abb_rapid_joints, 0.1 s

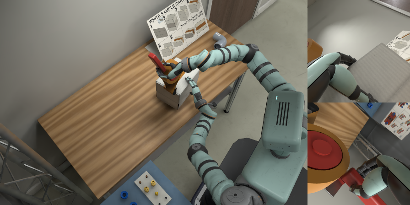R joints 79 52 -43 106 74 -73 -39, 605 -94 421, 96 -11 -26, 0 92 -39, 16, tips 10 25 104, 17 55 105, 3 54 105. L joints 69 -12 -90 48 -28 -73 142, 530 -250 135, 80 -38 -46, -41 20 -89, 81, tips 13 10 103, 18 -89 104, 3 -90 105. Torso joints 262. Base. Camera 173 512 1419, 31 -38 -87, -81 -58 -4
T_ROB_R: MoveAbsJ [79.2,52.4,-43.1,106.4,74.5,-72.7,-39.3], vmax, fine, tool0;
T_ROB_R: g_MoveTo 16.2;
T_ROB_R: Set_thumb [9.9,25.3,103.7];
T_ROB_R: Set_index [17.5,54.7,105.1];
T_ROB_R: Set_middle [3.4,53.5,105.0];
T_ROB_L: MoveAbsJ [69.4,-11.6,-89.9,48.5,-27.9,-72.8,142.2], vmax, fine, tool0;
T_ROB_L: g_MoveTo 80.6;
T_ROB_L: Set_thumb [12.7,10.1,103.2];
T_ROB_L: Set_index [17.9,-88.8,103.8];
T_ROB_L: Set_middle [3.4,-89.6,105.2];
Set_torso [261.8];
Set_base [0.0,0.0,0.0];

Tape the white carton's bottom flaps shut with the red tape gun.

T_ROB_R: MoveAbsJ [73.0,59.2,-38.0,107.9,77.7,-65.0,-44.6], vmax, fine, tool0;
T_ROB_R: g_MoveTo 1.2;
T_ROB_R: Set_thumb [5.3,48.6,93.7];
T_ROB_R: Set_index [17.1,36.5,97.8];
T_ROB_R: Set_middle [4.4,43.8,101.5];
T_ROB_L: MoveAbsJ [69.3,-11.9,-90.0,47.7,-27.3,-71.9,142.0], vmax, fine, tool0;
T_ROB_L: g_MoveTo 72.2;
T_ROB_L: Set_thumb [13.1,10.2,103.7];
T_ROB_L: Set_index [17.1,-74.2,106.9];
T_ROB_L: Set_middle [3.2,-75.9,106.3];
Set_base [-0.1,0.1,0.0];
